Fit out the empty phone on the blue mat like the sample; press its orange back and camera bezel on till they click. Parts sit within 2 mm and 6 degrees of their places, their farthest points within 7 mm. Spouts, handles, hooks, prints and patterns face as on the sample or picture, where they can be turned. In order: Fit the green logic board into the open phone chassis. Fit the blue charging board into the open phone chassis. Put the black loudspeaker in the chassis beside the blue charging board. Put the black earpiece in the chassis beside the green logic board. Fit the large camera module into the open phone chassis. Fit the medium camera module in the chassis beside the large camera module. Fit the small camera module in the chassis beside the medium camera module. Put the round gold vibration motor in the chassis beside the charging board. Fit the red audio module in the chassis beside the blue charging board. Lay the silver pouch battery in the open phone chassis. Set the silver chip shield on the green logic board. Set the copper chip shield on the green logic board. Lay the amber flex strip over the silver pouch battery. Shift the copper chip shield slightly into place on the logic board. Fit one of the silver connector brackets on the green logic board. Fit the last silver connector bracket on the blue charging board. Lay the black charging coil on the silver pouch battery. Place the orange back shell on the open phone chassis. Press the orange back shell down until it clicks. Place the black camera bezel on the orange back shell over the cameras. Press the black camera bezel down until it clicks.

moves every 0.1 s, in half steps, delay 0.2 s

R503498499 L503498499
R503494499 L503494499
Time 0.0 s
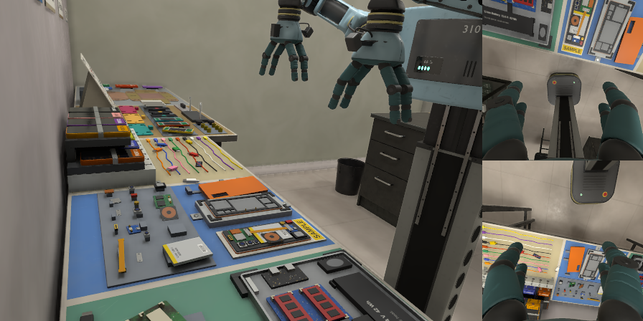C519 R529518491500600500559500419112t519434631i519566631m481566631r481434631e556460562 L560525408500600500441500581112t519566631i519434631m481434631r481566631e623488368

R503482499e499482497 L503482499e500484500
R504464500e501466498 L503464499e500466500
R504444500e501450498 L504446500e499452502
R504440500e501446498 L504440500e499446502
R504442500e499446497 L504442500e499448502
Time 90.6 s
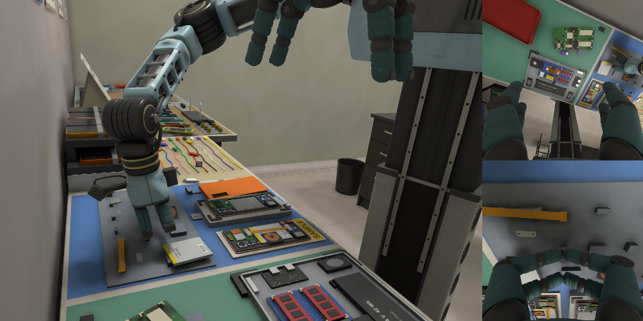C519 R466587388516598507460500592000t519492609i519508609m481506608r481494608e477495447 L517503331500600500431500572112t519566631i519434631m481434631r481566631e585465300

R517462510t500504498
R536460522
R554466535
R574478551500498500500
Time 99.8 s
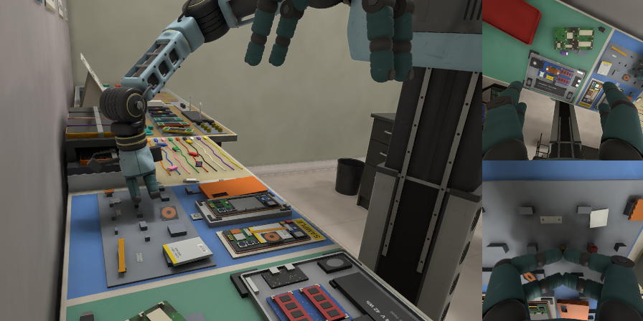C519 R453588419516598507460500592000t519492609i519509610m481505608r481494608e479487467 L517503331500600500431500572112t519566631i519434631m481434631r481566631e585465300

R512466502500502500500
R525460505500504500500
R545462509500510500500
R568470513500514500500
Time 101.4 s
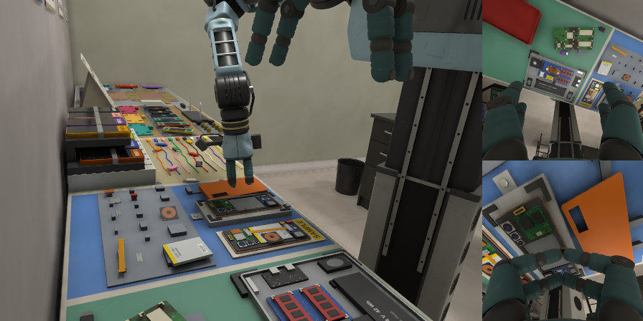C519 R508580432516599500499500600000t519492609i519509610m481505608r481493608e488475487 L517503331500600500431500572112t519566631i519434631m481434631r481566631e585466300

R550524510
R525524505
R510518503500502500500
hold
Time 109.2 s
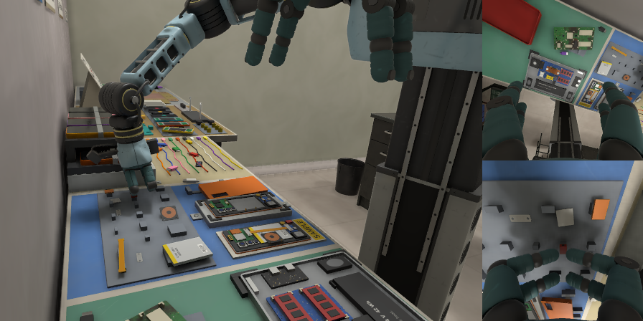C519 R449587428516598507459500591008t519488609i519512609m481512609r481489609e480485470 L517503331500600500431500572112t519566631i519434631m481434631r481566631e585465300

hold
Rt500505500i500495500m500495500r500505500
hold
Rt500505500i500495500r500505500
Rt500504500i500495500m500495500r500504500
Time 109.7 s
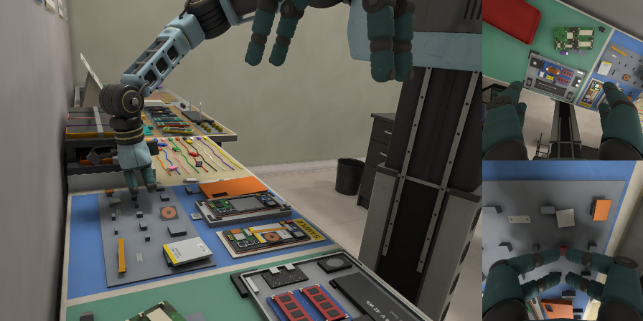C519 R449587428516598507459500591001t519492609i519509609m481509609r481492609e480485470 L517503331500600500431500572112t519566631i519434631m481434631r481566631e585465300

Rt500502499i500497498m500499499r500502499
Rt500503496i500495495m500497497r500503496
Rt500504496i500494494m500496496r500504496
R503492499t500504496r500504496
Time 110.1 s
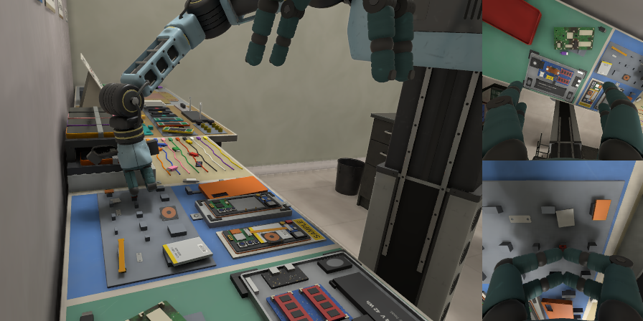C519 R449587428516598507459500591000t519492610i519508610m481507609r481494609e480485470 L517503331500600500431500572112t519566631i519434631m481434631r481566631e585465300

R504482500t500505497i500493495m500495497r500505497
R511468501
R521460503
R543462506
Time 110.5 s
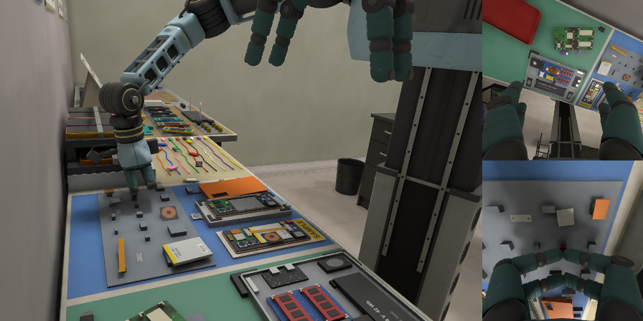C519 R449586428516598507459500591000t519493609i519508610m481506608r481494608e480485470 L516503331500600500431500572112t519566631i519434631m481434631r481566631e585465300

R566470510
R590482512
R608490513
R620496515499498497500
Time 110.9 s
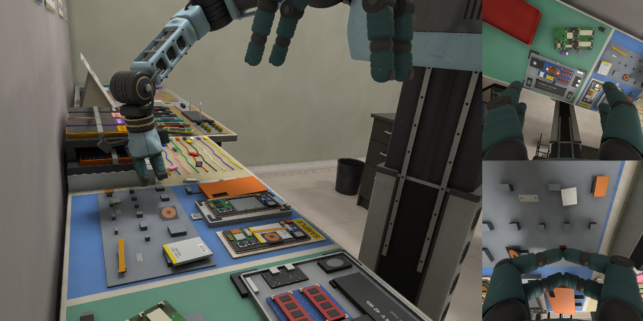C519 R458580429515599507459500591000t519493609i519508610m481506608r481494608e482479478 L517503331500600500431500572112t519566631i519434631m481434631r481566631e585465300

R626498516
R629498515
R629498515
R631498516
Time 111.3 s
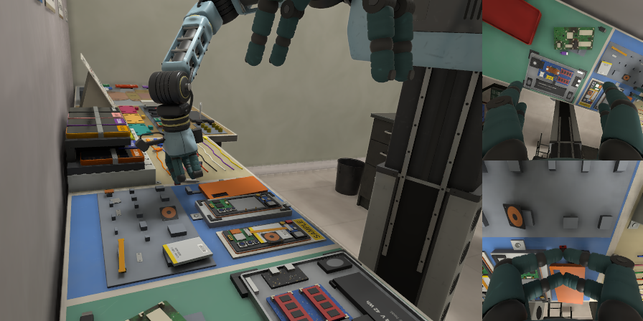C519 R478579432515599507458500591000t519493609i519508610m481506608r481494608e486476484 L517503331500600500431500572112t519566631i519434631m481434631r481566631e585465300

R630500518500498500500
R629500515
R626500516
R623500514
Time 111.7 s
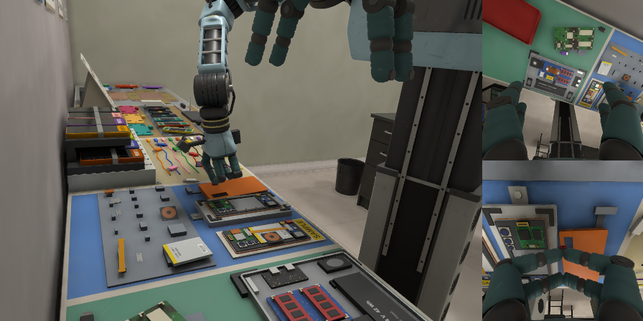C519 R499580435515599507458500591000t519493609i519508610m481506608r481494608e488474488 L517503331500600500431500572112t519566631i519434631m481434631r481566631e585465300

R614502514
R594510512
R573518509
R545524505
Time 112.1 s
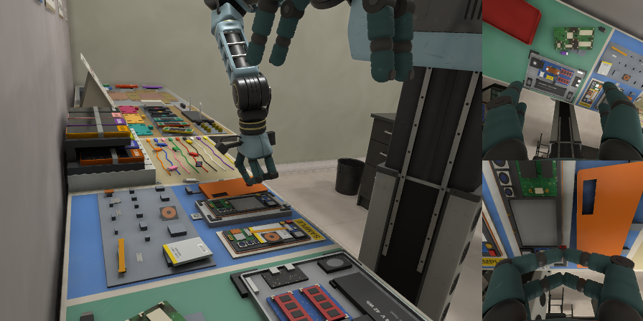C519 R518580438515599507457500590000t519493609i519508610m481506608r481494608e489476488 L517503331500600500431500572112t519566631i519434631m481434631r481566631e585465300

R524524502
hold
hold
hold
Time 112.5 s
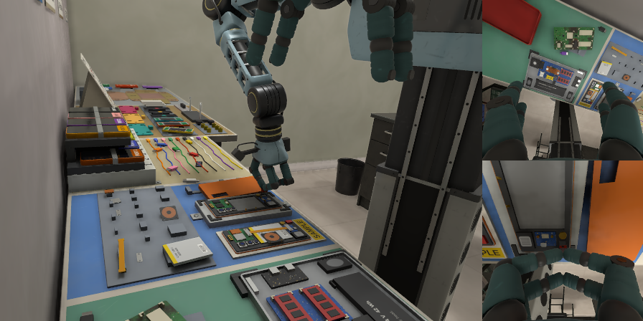C519 R523584439516599507458500591000t519493609i519508610m481506608r481494608e488480486 L517503331500600500431500572112t519566631i519434631m481434631r481566631e585465300

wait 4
R503502499
R503504499
R503508499501500498500
R501508498
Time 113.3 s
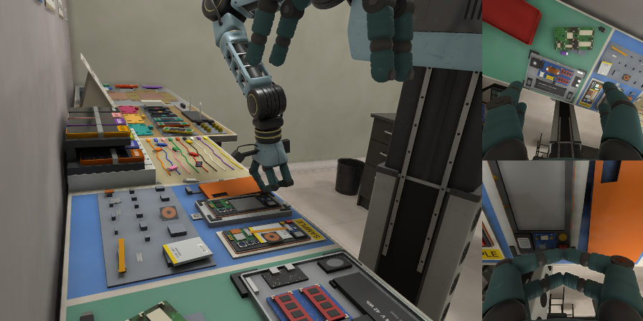C519 R523585439516599507457500590000t519493609i519508610m481506608r481494608e488480486 L517503331500600500431500572112t519566631i519434631m481434631r481566631e585465300

R500508500
R500506500e493502492
R503504499
R502502497
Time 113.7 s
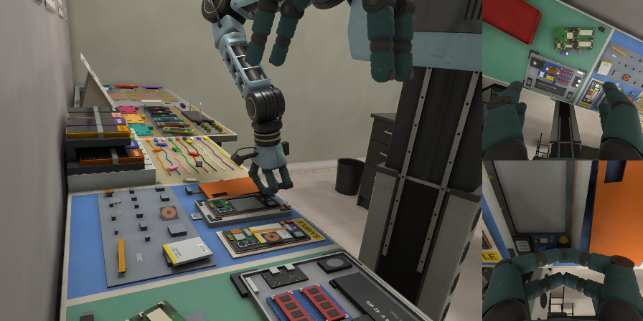C519 R523586438517598508457500590000t519493609i519508610m481506608r481494608e488481485 L517503331500600500431500572112t519566631i519434631m481434631r481566631e585465300

R504500500
R505500503
hold
R503500502
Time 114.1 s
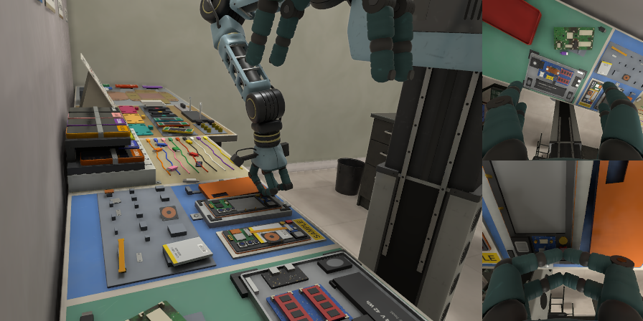C519 R523586438516598508457500591000t519493609i519508610m481506608r481494608e487481484 L517503331500600500431500572112t519566631i519434631m481434631r481566631e585465300

R503500499
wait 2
Rt500502499i500496497m500498499r500502499
Rt500499500i500499500m500501500r500501500
Rt500498500i500502500m500502500r500498500
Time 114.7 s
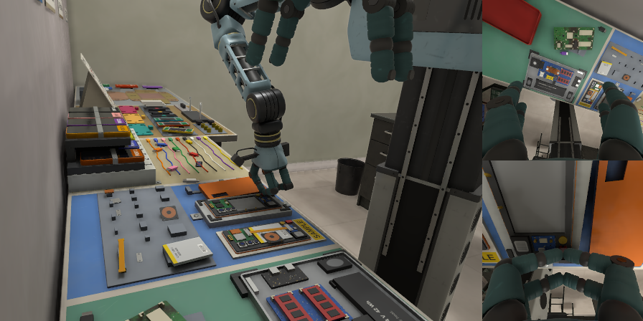C519 R523586439516598508457500591000t519493610i519508610m481506608r481494608e487481485 L517503331500600500431500572112t519566631i519434631m481434631r481566631e585465300

Rt500496500i500505500m500503500r500496500
hold
Ri500502500m500502500r500497500
Rm500502500r500498500
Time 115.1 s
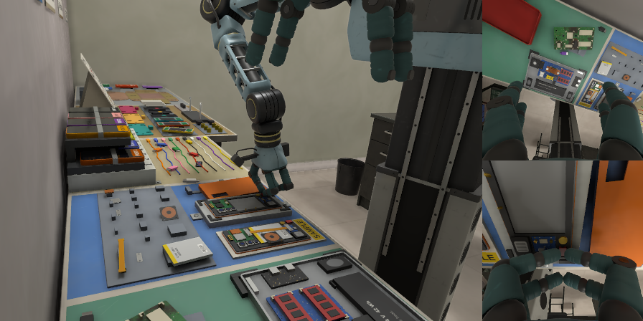C519 R523586438516598508457500591005t519490610i519511610m481509608r481492609e487481484 L517503331500600500431500572112t519566631i519434631m481434631r481566631e585465300

Rr500498500
R502494501t500500499
R502486501i500499499
R498476495
R491466483499500502500
R478466465500498504500
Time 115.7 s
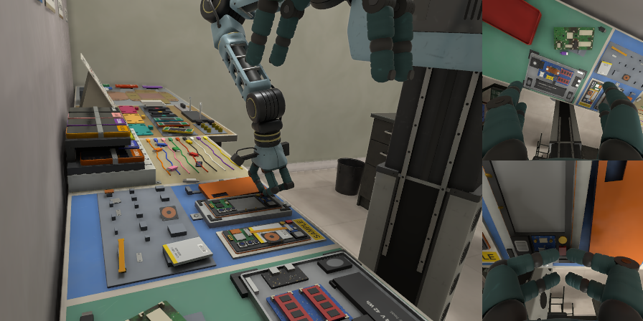C519 R523585439517598508457500590007t519489609i519512609m481511609r481489609e488480485 L517503331500600500431500572112t519566631i519434631m481434631r481566631e585465300

R467472445499498506500
R454482423499496506500
R443492406496496507500
R434496394496496507500
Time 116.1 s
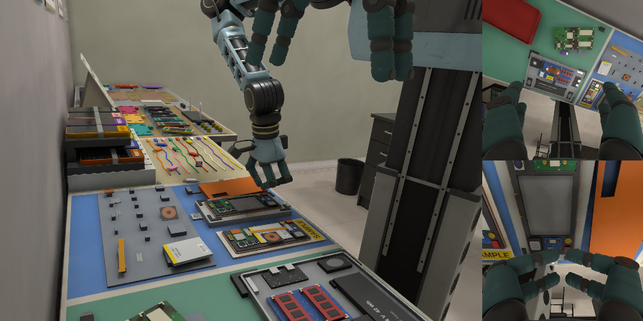C519 R519580432514599507457500590007t519489609i519511609m481511609r481489609e486481483 L517503331500600500431500572112t519566631i519434631m481434631r481566631e585465300

R429498389495496509500
R429498389494496510500
R429498389494496510500e472528424
R430498387494494510500
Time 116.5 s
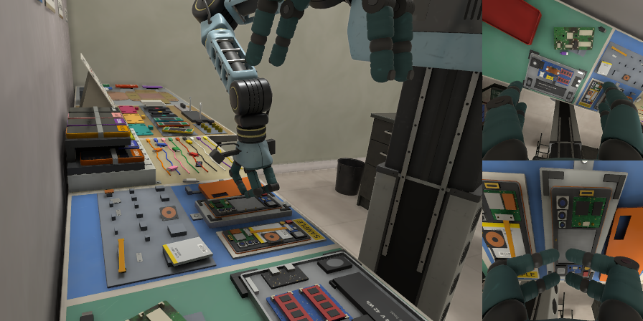C519 R508580415510599506455500589007t519489609i519511609m481511609r481489609e482487473 L516503331500600500431500572112t519566631i519434631m481434631r481566631e585465300

R430498387494494510500
R431498390494496510500
R434498394495496509500
R439502404495496509500
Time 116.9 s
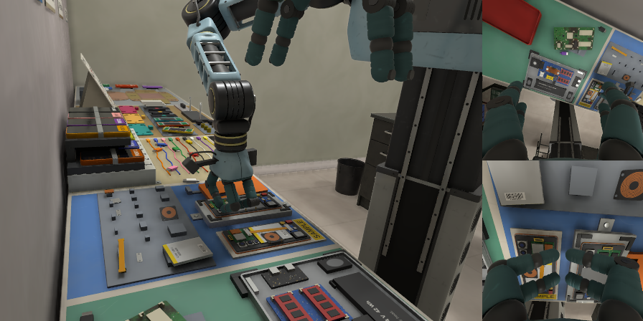C519 R496580396505600503452500588007t519489609i519511609m481511609r481489609e478491459 L517503331500600500431500572112t519566631i519434631m481434631r481566631e585465300

R449508419
R464512441495498504500
R480518466
R492516486498500503500
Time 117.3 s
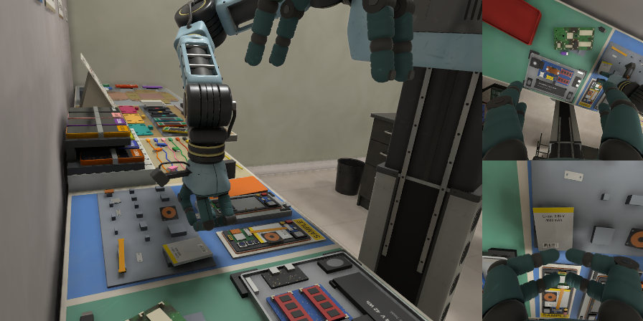C519 R486581380502600501450500587007t519489609i519511609m481511609r481489609e477494448 L517503330500600500431500572112t519566631i519434631m481434631r481566631e585465300

R499512497
hold
hold
hold
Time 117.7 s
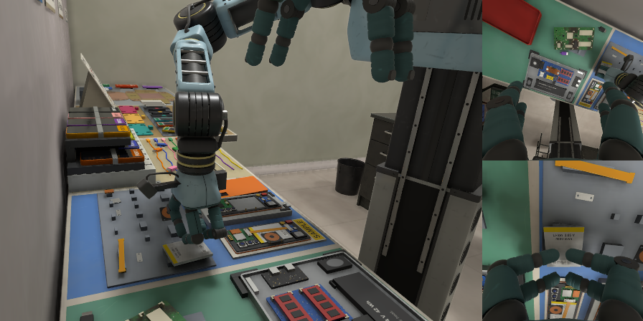C519 R485583377500600500450500587007t519489609i519511609m481511609r481489609e478496446 L517503331500600500431500572112t519566631i519434631m481434631r481566631e585465300

hold
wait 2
R500504500t500488500i500512500m500512500r500488500
R500510500t500479507i500521507m500521507r500479507
R500516500
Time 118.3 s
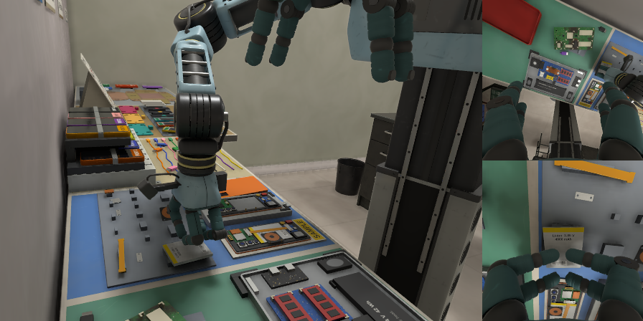C519 R485583377500600500450500587008t519488609i519512609m481511609r481488609e478496446 L517503331500600500431500572112t519566631i519434631m481434631r481566631e585465300

R501516498
R503514499
R502510501
R502506501
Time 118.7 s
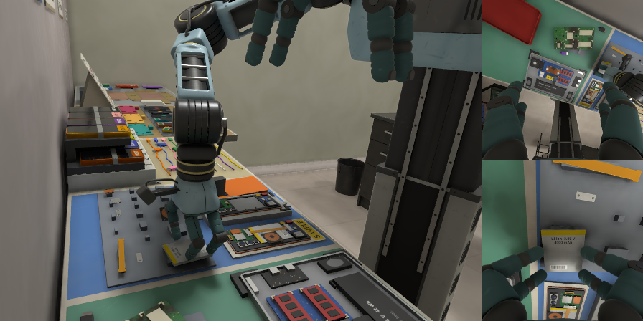C519 R484586377500600500450500587048t519468616i519531616m481531615r481469616e478497445 L517503331500600500431500572112t519566631i519434631m481434631r481566631e585465300

hold
hold
hold
Rt500505496i500496496m500496496r500505496
Rt500502499i500496499m500496499r500504499
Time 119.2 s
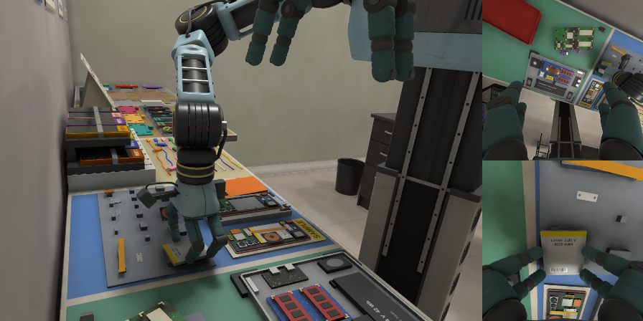C519 R484587377500600500450500587048t519468616i519532615m481532615r481468616e478497445 L517503331500600500431500572112t519566631i519434631m481434631r481566631e585465300

Rt500505499i500493498m500493498r500507498
Rt500505498i500492497m500492497r500508497
hold
hold
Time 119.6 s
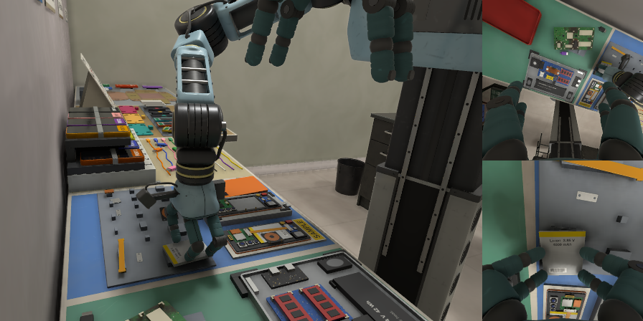C519 R484587377500600500450500587042t519471614i519529614m481529614r481471614e479497445 L517503331500600500431500572112t519566631i519434631m481434631r481566631e585465300

hold
R502492501
R503484502
R508470509
R514460520
R524462539500502500500
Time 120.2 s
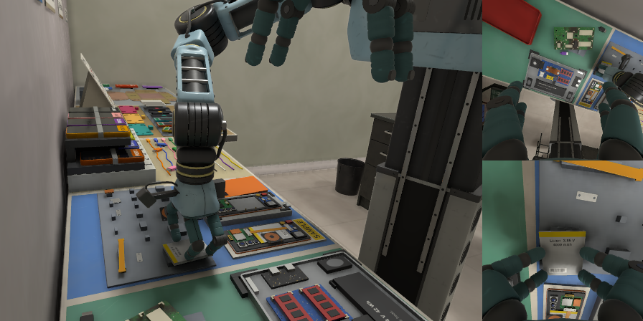C519 R484586377500600500450500587042t519471614i519529614m481529614r481471614e478497445 L517503330500600500431500572112t519566631i519434631m481434631r481566631e585465300

R534470558500504500500
R545482578500504500500
R555492593500504500500
R561498603500506500500
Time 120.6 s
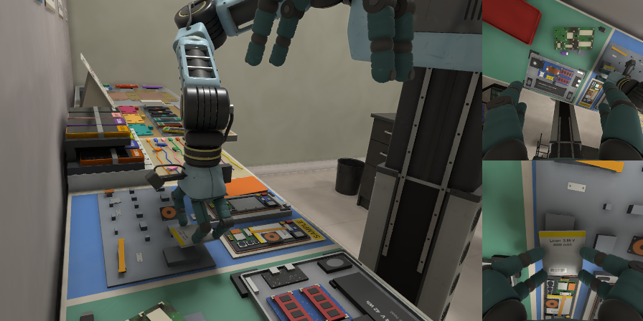C519 R487581382500600500451500587042t519471614i519529614m481529614r481471614e477494451 L517503330500600500431500572112t519566631i519434631m481434631r481566631e585465300

R564498610
R566498611501506498500
R566500611501506498500
R563502604501506498500
